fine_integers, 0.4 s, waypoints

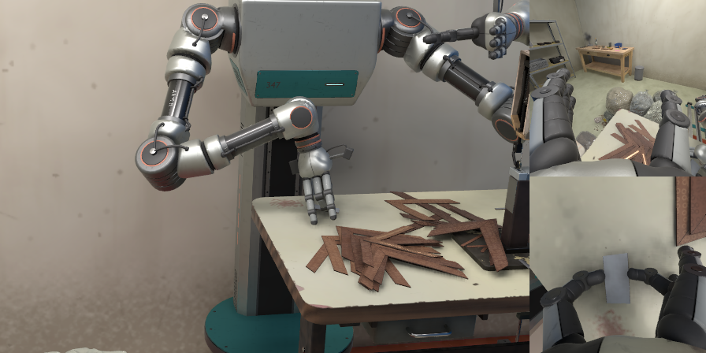R 374 3 7, 25 30 -92, 90 -42 11, 29, tips 0 -26 129, 23 87 140, 0 21 131, -23 86 141. L 617 171 453, 53 -84 -7, -84 -52 -12, 126, tips 0 76 145, 23 -74 147, 0 -74 147, -23 -74 147. Camera 2204 -586 772, -92 22 -34, 21 98 5
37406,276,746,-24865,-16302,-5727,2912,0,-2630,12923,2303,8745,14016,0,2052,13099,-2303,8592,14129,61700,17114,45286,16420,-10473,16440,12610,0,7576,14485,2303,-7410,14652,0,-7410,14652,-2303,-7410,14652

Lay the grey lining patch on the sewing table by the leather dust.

37680,140,440,-24831,-16158,-5593,2876,0,-2721,12912,2303,8823,13970,0,2159,13106,-2303,8662,14112,61892,17013,45215,16434,-10472,16424,12610,0,7576,14485,2303,-7410,14652,0,-7410,14652,-2303,-7410,14652
